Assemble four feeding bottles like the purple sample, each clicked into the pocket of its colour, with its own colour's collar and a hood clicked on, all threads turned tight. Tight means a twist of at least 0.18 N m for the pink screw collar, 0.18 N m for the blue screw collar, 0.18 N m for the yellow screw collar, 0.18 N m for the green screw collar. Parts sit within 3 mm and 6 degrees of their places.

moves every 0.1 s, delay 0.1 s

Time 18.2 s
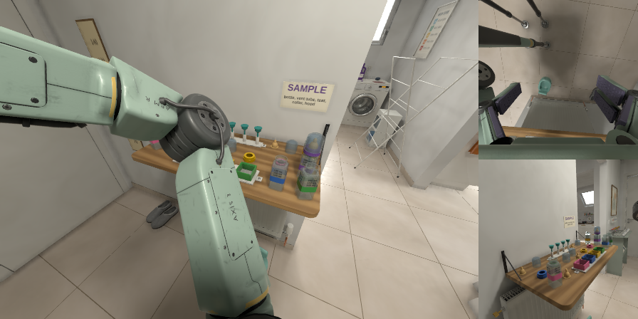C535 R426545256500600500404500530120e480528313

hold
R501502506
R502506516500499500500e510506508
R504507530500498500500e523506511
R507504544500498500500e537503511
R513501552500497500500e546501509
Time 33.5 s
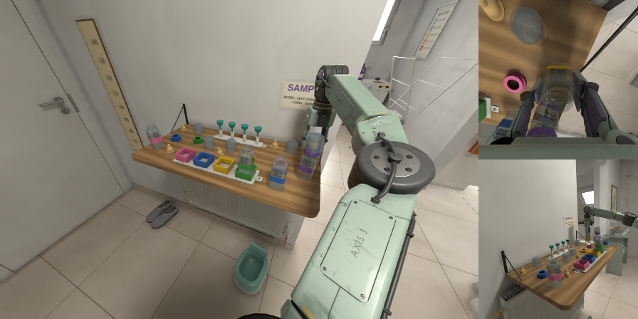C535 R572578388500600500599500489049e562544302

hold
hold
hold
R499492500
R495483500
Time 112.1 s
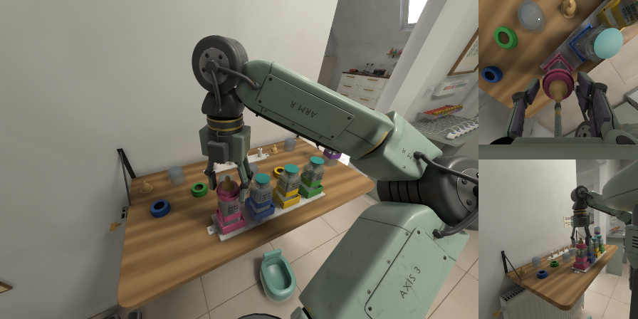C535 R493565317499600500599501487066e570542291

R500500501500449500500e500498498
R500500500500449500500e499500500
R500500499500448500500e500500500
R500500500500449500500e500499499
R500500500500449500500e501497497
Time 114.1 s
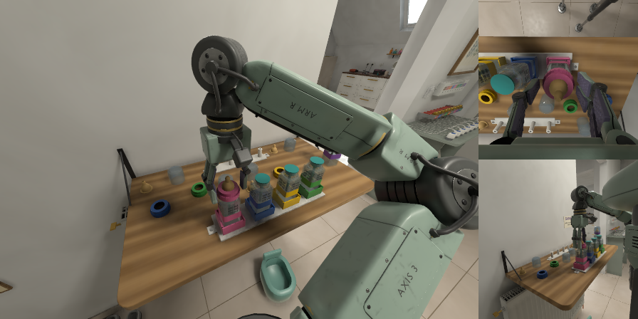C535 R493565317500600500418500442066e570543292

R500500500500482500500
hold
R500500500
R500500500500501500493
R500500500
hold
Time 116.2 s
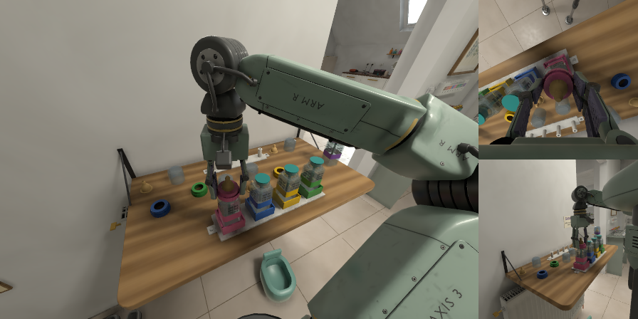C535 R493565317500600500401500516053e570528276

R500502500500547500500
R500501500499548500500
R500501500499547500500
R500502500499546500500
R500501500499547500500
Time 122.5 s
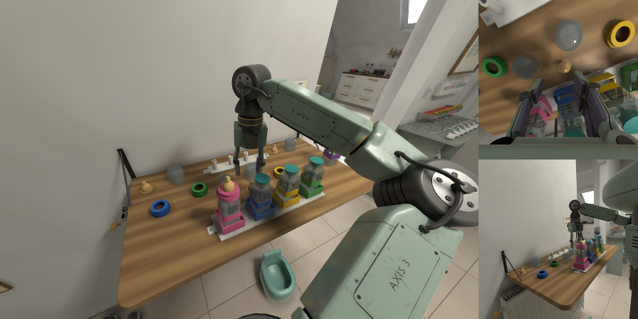C535 R508577348500600500599500514052e573547292

R506514504501491500500
R502507501500496500500
hold
hold
R500511500500500499495
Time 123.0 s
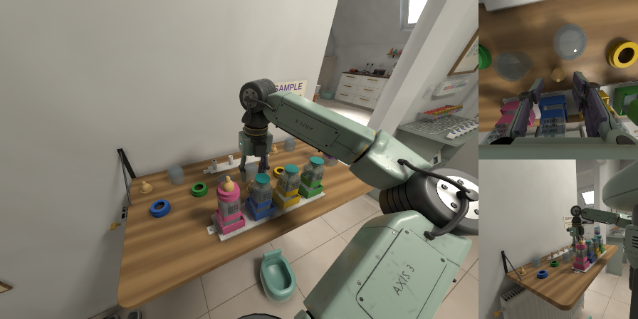C535 R510583349500600500596500527052e574548291

R500523500501500499492
R500526500
R500521500500500500500
R499513500
R499506501
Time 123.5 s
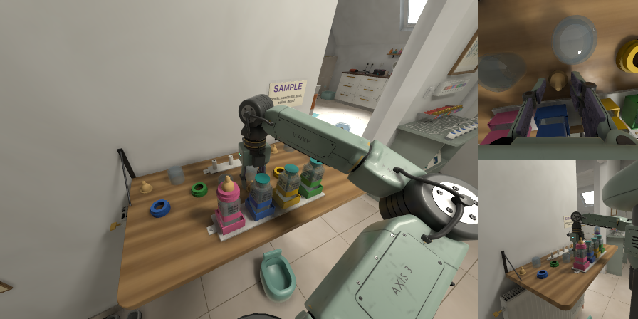C535 R510593349501600500596499527044e576553291

R500502500
hold
R500500500
R500500500500500500477
hold
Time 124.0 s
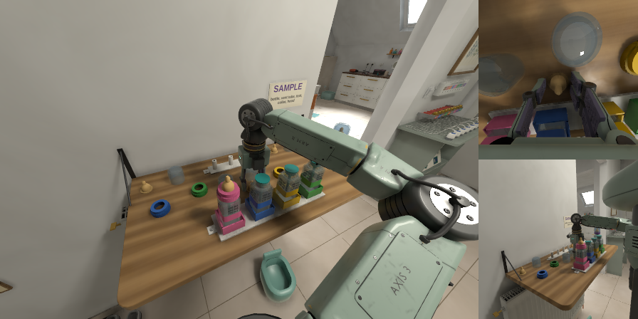C535 R510594349501600500596499527044e576553291

R500500500
hold
hold
hold
hold
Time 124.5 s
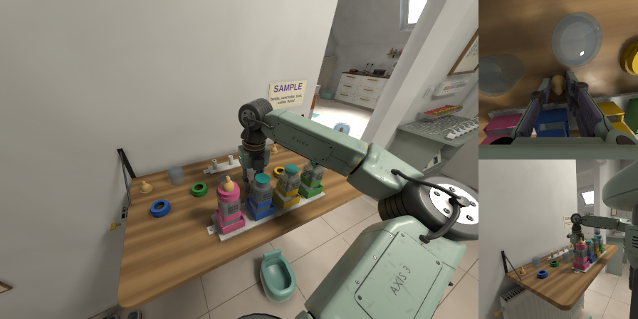C535 R510594349501600500596499527025e576553291

hold
hold
hold
R501490500
R505479501
R516472503
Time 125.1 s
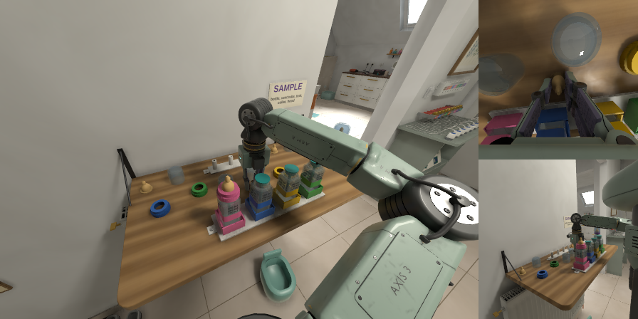C535 R511591349501600500596499527023e575551290

R528470504
R537464506
R541460506500499500500
R544457503e500478480
R545459499e499474477
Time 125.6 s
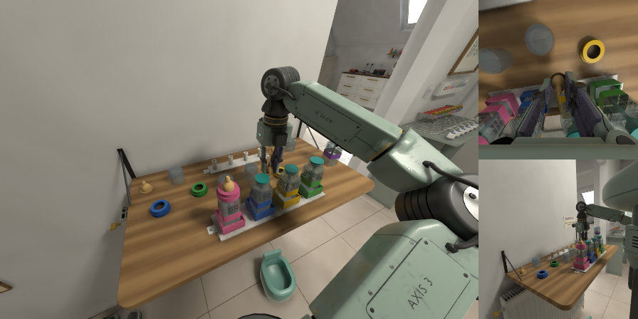C535 R528572352500600500596500528023e577544282

R547463494
R547469490e503487479
R542480490500501499500e503489478
R534490491e502491480
R522502494
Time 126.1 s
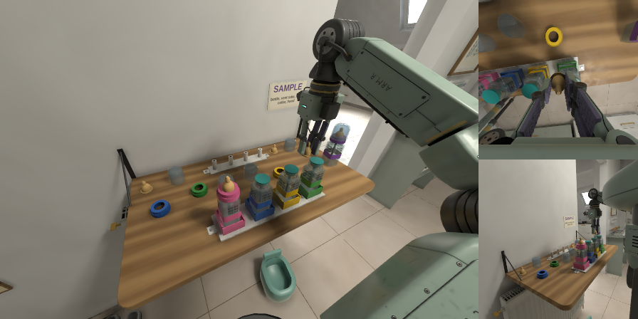C535 R552556348500600501596500527023e578536271

R511510497
R504508499
R501503500
hold
hold
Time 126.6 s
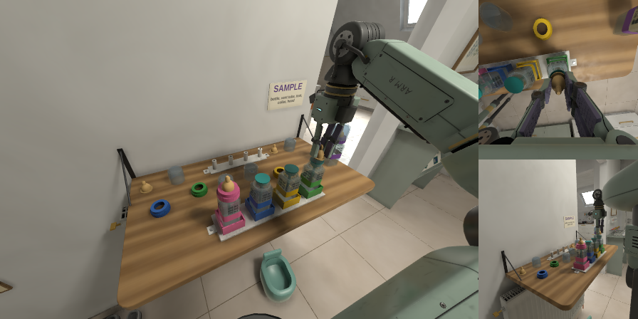C535 R557558346501600501596499527023e579537269

R500503500
R500505500
R500505501500500501500
R500504501
R500503500
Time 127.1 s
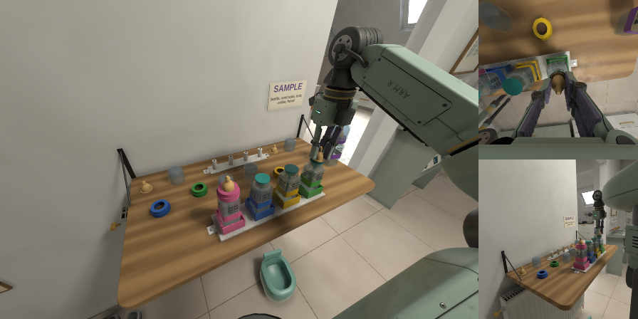C535 R557560347500600500596500527023e580539269

R500503499500500500517
hold
hold
hold
hold
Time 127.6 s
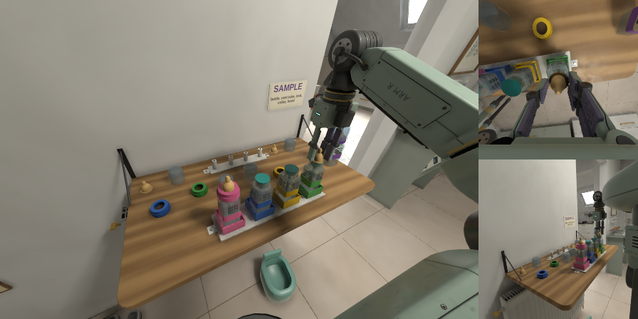C535 R557561346500600501596500527040e580539268

hold
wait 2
R500490500
R500479500
R496474501500499500500e488481503
R490475501500497500500e485477501
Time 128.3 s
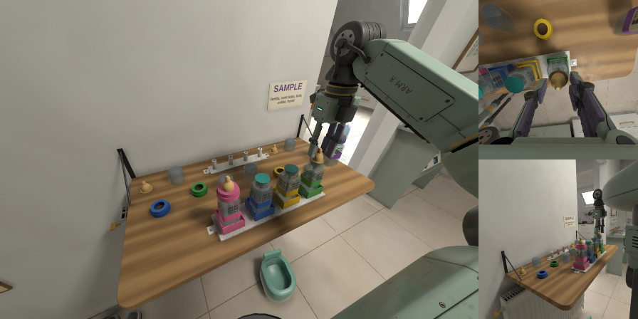C535 R557555346500600501596500527040e577535269

R478482501500494500500e487483504
R465492502500490500507
R455504502500488499500
R449515501500487499514
R447521500500487500500
